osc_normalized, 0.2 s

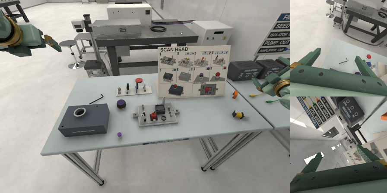R 664 -520 234, 99 -15 -4, 2 35 -93, 110. L 537 405 355, 72 27 -64, 34 -94 -1, 110. Base. Camera 144 6 531, 72 5 -69, 7 -100 0

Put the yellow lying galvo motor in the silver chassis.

[-0.020, -0.011, -0.284, 0.591, 0.214, -0.207, -1.00, 0.000, 0.000, 0.000, 0.000, 0.000, 0.000, -1.00, 0.000, 0.000, 0.000]
